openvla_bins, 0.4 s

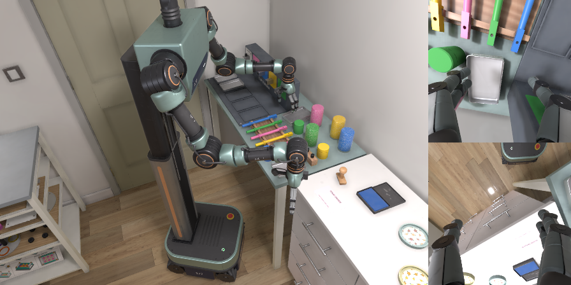R 302 202 1216, 10 74 66, 22 -67 71, 126, tips 0 -75 146, 12 74 147, -12 74 147. L 395 -208 1729, 10 74 67, -52 -53 67, 100, tips 0 59 145, 12 -58 147, -12 -58 147. Base. Camera 1976, -10 -74 -66

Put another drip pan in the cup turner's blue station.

128 128 128 128 128 128 255 128 128 128 128 128 128 128 128 128 172 146 136 127 135 134 203 128 128 128 128 128 128 128 128 128 128 128 128
